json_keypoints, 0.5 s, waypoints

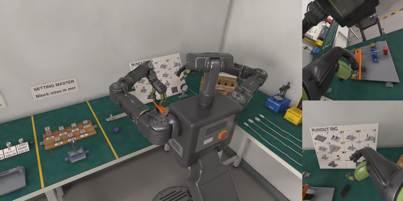R 500 -232 203, 17 62 -76, 96 -27 0, 45, tips 15 17 124, 24 76 126, 6 76 126, -10 40 66, -21 39 60. L 410 -8 130, -1 0 -100, 91 41 -1, 29, tips 15 -23 125, 24 -67 125, 6 -66 125, -10 -43 56, -22 -42 51. Base. Camera -506 581 882, 71 -42 -57, -49 -87 2
{"right": {"points": [479.7, -306.6, 294.4, 469.3, -223.4, 202.8, 531.5, -240.5, 202.9], "thumb": [15.2, 16.7, 124.3], "index": [23.8, 76.3, 125.7], "middle": [6.1, 76.3, 125.6], "ring": [-9.6, 40.0, 65.9], "little": [-21.1, 38.7, 59.9]}, "left": {"points": [410.5, -7.7, 249.5, 431.9, 1.9, 129.4, 387.6, -17.7, 129.7], "thumb": [14.6, -23.0, 124.9], "index": [24.2, -67.2, 125.4], "middle": [6.1, -65.9, 125.2], "ring": [-10.0, -42.9, 56.0], "little": [-21.8, -41.5, 51.2]}, "base": [0.0, 0.0, 0.000]}

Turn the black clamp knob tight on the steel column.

{"right": {"points": [479.8, -306.2, 294.3, 469.2, -222.9, 202.6, 531.8, -240.2, 202.7], "thumb": [15.3, 16.6, 124.3], "index": [23.8, 76.1, 125.7], "middle": [6.0, 76.8, 125.2], "ring": [-9.7, 40.0, 65.8], "little": [-20.8, 38.6, 60.0]}, "left": {"points": [409.0, -6.3, 248.9, 415.4, 22.4, 129.0, 402.0, -34.6, 128.9], "thumb": [15.6, -19.2, 124.8], "index": [24.2, -73.2, 125.4], "middle": [6.1, -73.3, 125.2], "ring": [-10.0, -40.9, 63.6], "little": [-20.9, -39.3, 57.8]}, "base": [0.0, 0.1, 0.000]}
